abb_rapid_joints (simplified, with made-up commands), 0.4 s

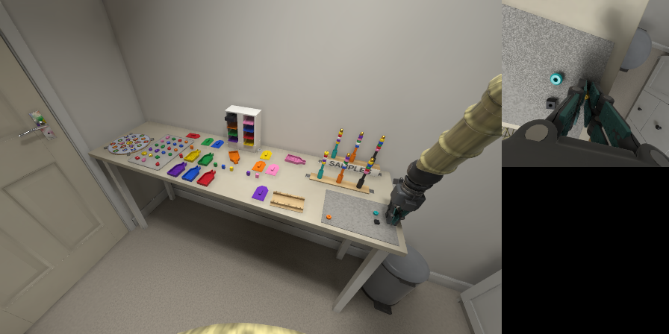R joints 134 16 -15 104 1 -28 -9, 693 -467 825, 0 0 -100, -24 -97 0, 8. Torso joints 594. Camera 136 12 1455, 78 11 -62, 14 -99 0
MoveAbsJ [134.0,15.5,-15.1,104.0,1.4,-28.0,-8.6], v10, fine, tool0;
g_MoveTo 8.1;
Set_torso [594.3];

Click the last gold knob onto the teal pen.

MoveAbsJ [137.4,13.3,-15.1,103.7,1.8,-32.0,-7.5], v150, fine, tool0;
g_MoveTo 0.0;
